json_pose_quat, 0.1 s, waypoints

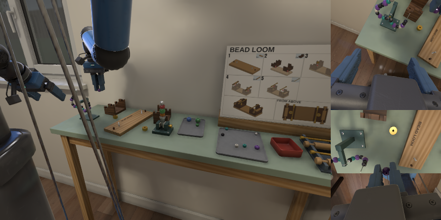R 512 -26 997, -1 0 -100, -25 -97 1, 17. L 372 127 1007, 67 -15 -73, -22 -98 0, 94. Base. Camera -312 -246 1197, 92 -10 -37, -11 -99 -2
{"right": {"position": [0.512, -0.026, 0.997], "rotation": [0.003, 0.992, -0.126, -0.004], "gripper": 0.017}, "left": {"position": [0.372, 0.127, 1.007], "rotation": [0.041, 0.924, -0.101, 0.365], "gripper": 0.094}, "base": [0.000, 0.000, 0.000]}

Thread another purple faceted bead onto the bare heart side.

{"right": {"position": [0.519, 0.017, 0.998], "rotation": [0.000, 0.990, -0.139, 0.000], "gripper": 0.000}, "left": {"position": [0.372, 0.127, 1.008], "rotation": [0.041, 0.927, -0.099, 0.359]}, "base": [0.000, 0.000, 0.001]}
